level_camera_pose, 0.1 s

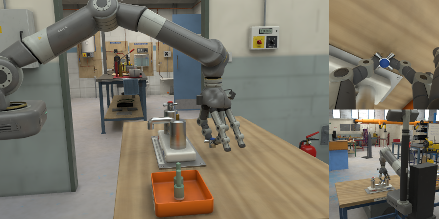R 158 284 954, 0 100 0, 52 0 -85, 17, tips 0 -21 175, 30 104 172, 0 19 177, -30 103 173. Camera 349, 0 19 98, 100 3 0
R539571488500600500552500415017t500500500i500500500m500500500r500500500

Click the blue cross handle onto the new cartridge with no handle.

R537559488500600500556500417002t500530485i500496502m500455473r500495502
